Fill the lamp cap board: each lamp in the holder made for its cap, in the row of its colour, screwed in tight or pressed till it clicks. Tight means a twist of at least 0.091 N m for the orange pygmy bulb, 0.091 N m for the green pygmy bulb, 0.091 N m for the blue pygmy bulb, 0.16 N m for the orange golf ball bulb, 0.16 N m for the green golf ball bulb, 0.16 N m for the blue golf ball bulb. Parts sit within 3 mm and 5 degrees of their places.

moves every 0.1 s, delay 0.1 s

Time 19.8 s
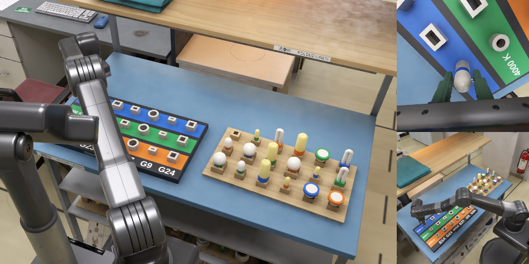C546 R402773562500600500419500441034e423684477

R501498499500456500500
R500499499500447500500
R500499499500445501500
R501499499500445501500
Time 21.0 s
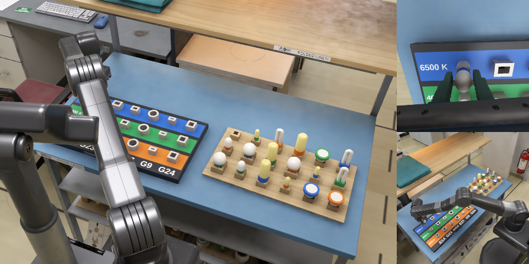C546 R402773562500600500598500480034e423683477

R501498498501445500500
R501498499501445500500
R501498499500445500500
R500499499500445500500
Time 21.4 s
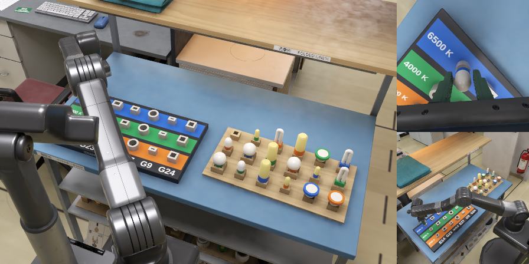C546 R402772562500600500574500567034e423683477

R500499499501445500500
R501499498501445500500
R501498498500449500500
R501499499500468500500
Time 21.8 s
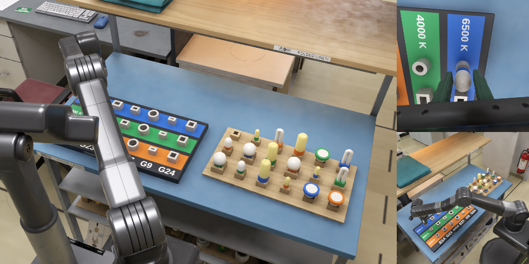C546 R402772562499600500511500599034e423683477

hold
hold
R500498498500500500483
hold
hold
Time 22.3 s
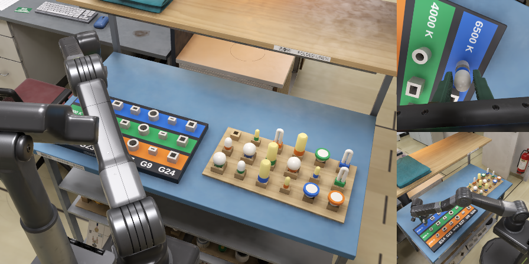C546 R402772562499600500492500600034e424683477

R501499499
hold
hold
R501499499500504500500
